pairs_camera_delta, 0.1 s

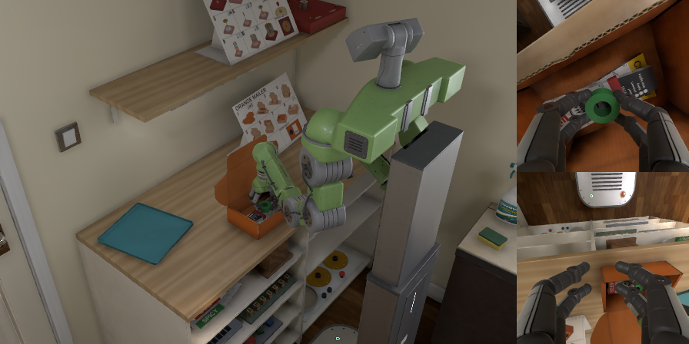R 240 56 1987, -26 74 62, -67 33 -67, 36, tips 19 -26 146, 18 26 147, -18 26 147, -18 -26 147. L 23 129 2061, -1 78 62, -94 21 -27, 28, tips 19 21 147, 18 -23 147, -18 -22 146, -18 23 146. Base. Camera 1357, 0 -81 -58

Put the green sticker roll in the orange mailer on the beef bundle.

R: position x=+0 y=+0 z=+0 grip=-1 thumb thumb_x=+0 thumb_y=+0 thumb_z=+0 index index_x=+0 index_y=+1 index_z=+0 middle middle_x=+0 middle_y=-1 middle_z=+0 ring ring_x=+0 ring_y=+0 ring_z=+0 | L: position x=+0 y=+0 z=+0 grip=-14 thumb thumb_x=+0 thumb_y=-4 thumb_z=-1 index index_x=+1 index_y=+5 index_z=-1 middle middle_x=+1 middle_y=+5 middle_z=-1 ring ring_x=+1 ring_y=-5 ring_z=-1 | base forward=+0 left=+0 turn_left=+0.0
